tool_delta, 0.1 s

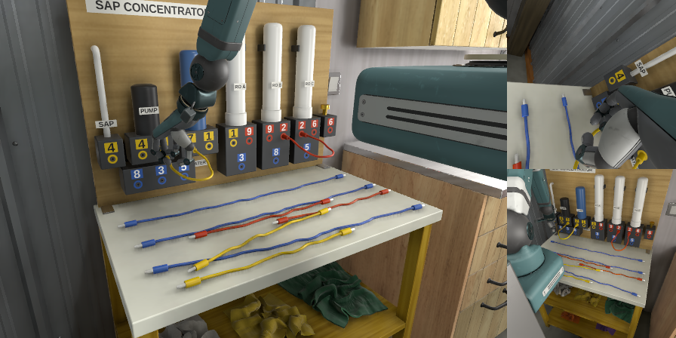R -177 239 730, 9 99 11, -92 4 39, 8, tips 18 31 106, 18 64 108, 6 43 74. Camera 404, 0 32 95, 100 -1 0

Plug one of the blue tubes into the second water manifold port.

R517500517496512514501t500500501i500499500m500500500
